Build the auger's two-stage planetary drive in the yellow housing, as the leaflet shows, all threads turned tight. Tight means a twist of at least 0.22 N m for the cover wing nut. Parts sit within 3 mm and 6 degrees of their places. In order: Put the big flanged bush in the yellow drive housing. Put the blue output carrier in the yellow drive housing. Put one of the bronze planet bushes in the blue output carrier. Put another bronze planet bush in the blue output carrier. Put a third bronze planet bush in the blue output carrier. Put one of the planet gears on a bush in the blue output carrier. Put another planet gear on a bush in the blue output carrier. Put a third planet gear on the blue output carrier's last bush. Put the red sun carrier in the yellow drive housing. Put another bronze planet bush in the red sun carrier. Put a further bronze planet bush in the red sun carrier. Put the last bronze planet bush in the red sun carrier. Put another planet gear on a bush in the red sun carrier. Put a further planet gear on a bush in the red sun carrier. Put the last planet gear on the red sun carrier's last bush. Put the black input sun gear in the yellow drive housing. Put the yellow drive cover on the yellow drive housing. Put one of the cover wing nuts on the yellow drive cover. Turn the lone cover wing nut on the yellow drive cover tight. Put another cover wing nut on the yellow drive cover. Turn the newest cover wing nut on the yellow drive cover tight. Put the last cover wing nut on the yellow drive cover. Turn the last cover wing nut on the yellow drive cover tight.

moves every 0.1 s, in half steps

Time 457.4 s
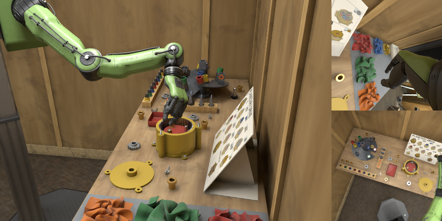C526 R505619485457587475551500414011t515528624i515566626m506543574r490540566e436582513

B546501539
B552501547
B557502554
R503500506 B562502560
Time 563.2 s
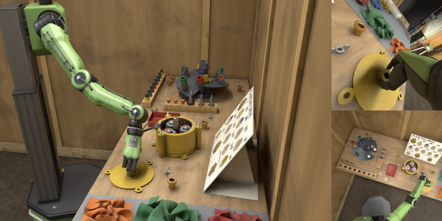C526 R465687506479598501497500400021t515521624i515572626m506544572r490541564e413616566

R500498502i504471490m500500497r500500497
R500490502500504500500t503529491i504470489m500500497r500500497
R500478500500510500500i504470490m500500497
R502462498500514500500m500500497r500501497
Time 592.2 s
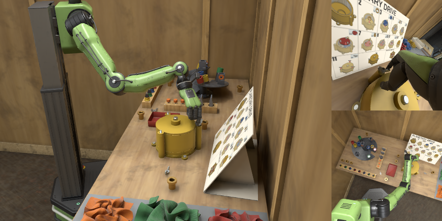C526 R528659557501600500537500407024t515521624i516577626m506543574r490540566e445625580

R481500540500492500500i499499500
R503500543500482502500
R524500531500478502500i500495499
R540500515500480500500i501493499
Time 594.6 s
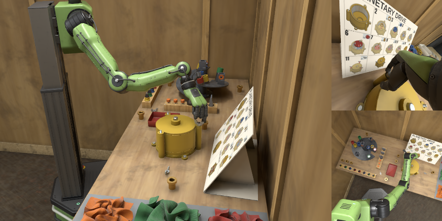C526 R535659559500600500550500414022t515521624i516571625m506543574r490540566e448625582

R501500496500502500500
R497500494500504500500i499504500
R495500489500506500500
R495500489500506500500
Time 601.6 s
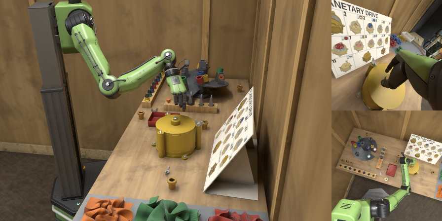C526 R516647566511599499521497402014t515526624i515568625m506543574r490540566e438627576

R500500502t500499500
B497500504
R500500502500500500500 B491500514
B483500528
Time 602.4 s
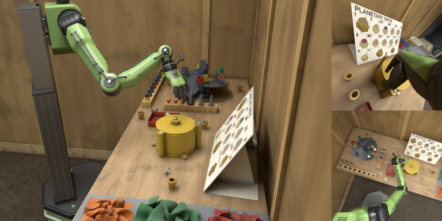C526 R516648590510599502539497408015t515526624i515568625m506543574r490540566e437628584

R500498500500498500500 B453497574
B451496577
B451496577
B451496576
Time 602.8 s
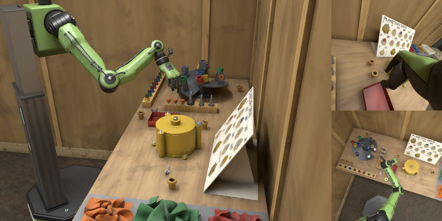C526 R509647618510599504560497420015t515526624i515568625m506543574r490540566e433628594

B455497570
B459497564
B464498556
B470498546
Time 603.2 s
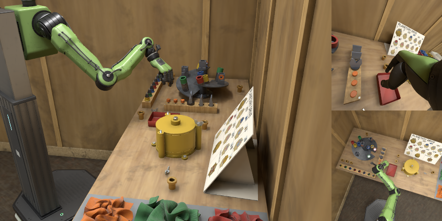C526 R498647639509599506573497432015t515526624i515568625m506543574r490540566e428628602

B478499534
R502502500500502500500 B486499521
R502502500 B494499509
R502502500
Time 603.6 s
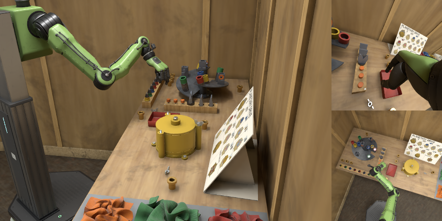C526 R494647644509599506576497435015t515526624i515568625m506543574r490540566e426628604

hold
hold
hold
hold
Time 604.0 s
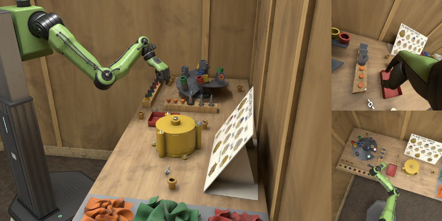C526 R494647644509599506576497435015t515526624i515568625m506543574r490540566e426628604

R500500500
hold
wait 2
R490516499500500498500 B500500500
R480538497502500496500
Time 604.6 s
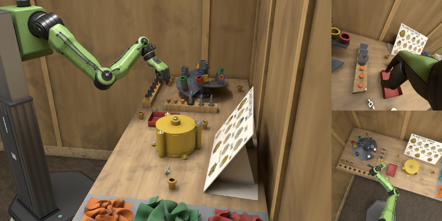C526 R494649644509599506576497436015t515526624i515568625m506543574r490540566e425628604

R466560496505498495500
R455572492507498495500
R447578489509498495500
R447572489510500497500
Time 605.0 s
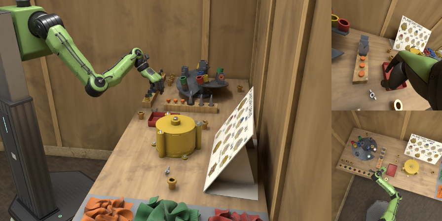C526 R485663642513599511577497436015t515526624i515568625m506543574r490540566e416634595

R455554492508500499500
R468536496506500499500
R482518500
hold
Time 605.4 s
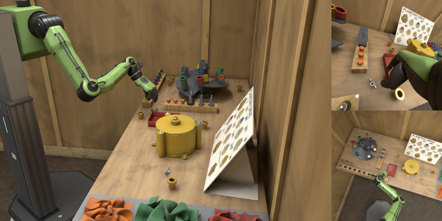C526 R478671641513598516577500436015t515526624i515568625m506543574r490540566e409636589

hold
hold
R500500500500500500500
hold
hold
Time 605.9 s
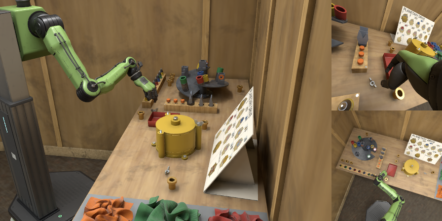C526 R478671641513598516577500436015t515526624i515568625m506543574r490540566e409636589

R501508504500492500500
R505520511500486500500
R508536519500476500500
R511546524500470500500
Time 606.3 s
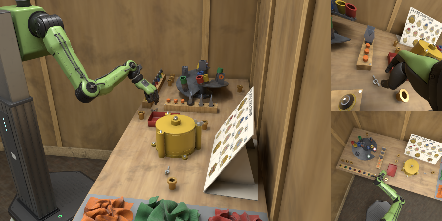C526 R479677644511598518585500447015t515526624i515568625m506543574r490540566e408637589

R509550523500470500500
R507548521500474500500
R504540513500480500500
R501532506500488500500
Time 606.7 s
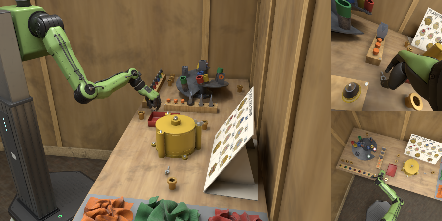C526 R481686648508598519593500462015t515526624i515568625m506543574r490540566e405639591

R500526502500492500500
R500524500500492498500
hold
R500504500
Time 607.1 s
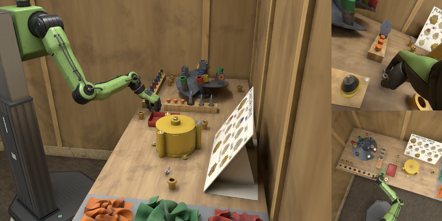C526 R481690648507598520594500466014t515526624i515568625m506543574r490540566e404640591

R500502500500500500500
hold
Rt501504500i500497500
Ri500496500
Ri500496500
Rt500505500i500496500
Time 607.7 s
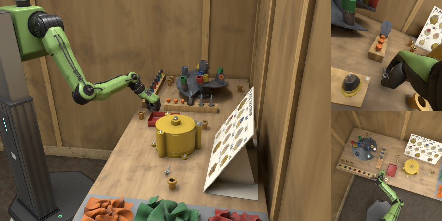C526 R480690648507598520594500467011t515528624i515565625m506543574r490540566e404640591

Ri500496500
Rt500505500i500495500
Rt500505500i500495500
Rt500506500i500497500
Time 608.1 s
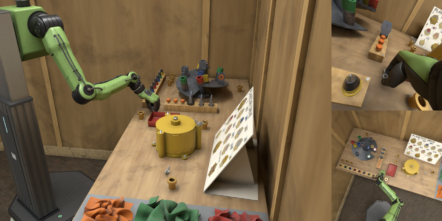C526 R480690648507598520594500467007t515530625i515561626m506543574r490540566e404640591

Rt501505499i501497499
Rt501509497i501492497m500500498r500500498
Rt502513496i502488496m500500497r500500497
Ri502489496m500500497
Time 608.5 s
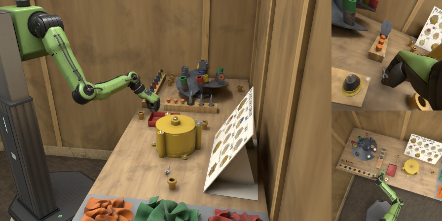C526 R480690648507598520594500467005t515531625i516559625m506543572r490540564e404640591

R502500496m500500497r500500497
R502488496500504500500t501513496m500500497r500500497
R502470498500510500500m500500497
R502450500500516500500t501510497i501493498m500500497r500501497
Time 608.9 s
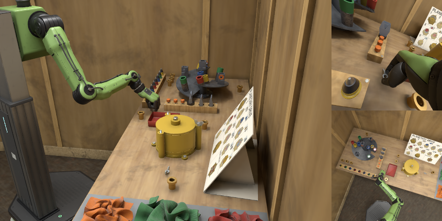C526 R481687648507598519593500463004t515532624i516559625m506543569r490540561e404639591

R502436500500518500500t501506499i500495499m500500497
R502434502500520500500m500501498
R500438502500520500500r500501500
R498452500500516500500
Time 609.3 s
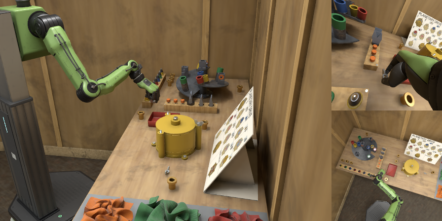C526 R481674648510598518587500451005t515532625i515560626m507544566r490541558e409638592

R498466498500510500500
R498482498
hold
hold
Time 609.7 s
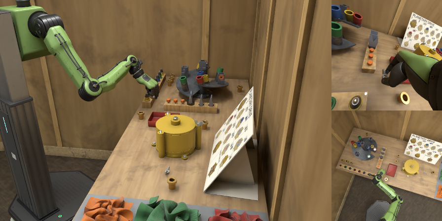C526 R481670648511598518585500447005t515532625i515560626m507544566r490542559e410637593

Rm500500501r500500501
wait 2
B500500496
B500500484
B500500466
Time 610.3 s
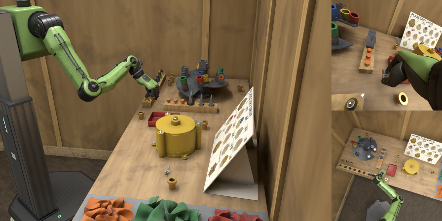C526 R481670643512598517583500444005t515532625i515560626m507544566r490542560e410637592

R500500498500502500500 B500500450
B500500439
R498500498 B500500432
B500500431
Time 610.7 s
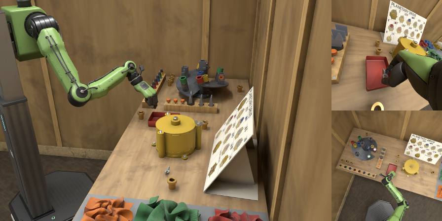C526 R480670614515598515571500430005t515532625i515560626m507544566r490542560e401637578

B500500436
B500500446
B500500458
B500500475
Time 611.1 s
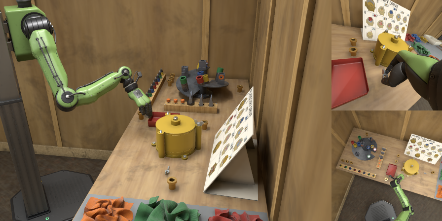C526 R475670591517598512560500420005t515532625i515560626m507544566r490542560e391637565

R502500502
R501498504
hold
hold
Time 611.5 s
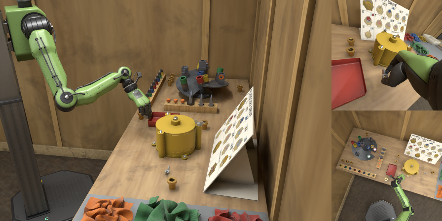C526 R475670591517598512559500420005t515532625i515560626m507544566r490542560e390637565

hold
R513488492500506500500
R526472485498512500500
R543454475498520500500
